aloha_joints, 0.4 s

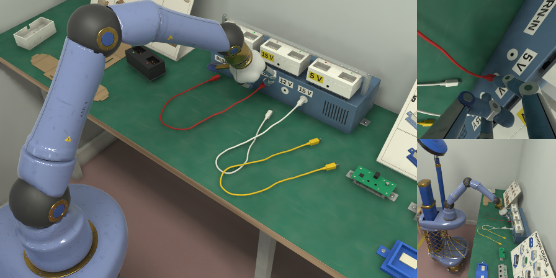R joints -4 32 -18 90 30 28 -30, 696 -73 79, 56 -1 -83, 83 -1 56, 31, tips 0 28 102, 18 10 147, -18 11 147. Torso joints 416. Base. Camera -146 -605 877, 53 45 -72, 64 -77 -1
[-0.077, 0.564, -0.308, 1.573, 0.517, 0.484, -0.518, 0.22, 0.000, 0.028, 0.102, 0.018, 0.010, 0.147, -0.018, 0.011, 0.147, 0.416, 0.000, 0.000, 0.000]

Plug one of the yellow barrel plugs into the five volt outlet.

[-0.141, 0.453, -0.453, 1.655, 0.427, 0.530, -0.351, 0.22, 0.000, 0.028, 0.102, 0.019, 0.010, 0.147, -0.018, 0.010, 0.146, 0.416, 0.000, 0.000, 0.000]
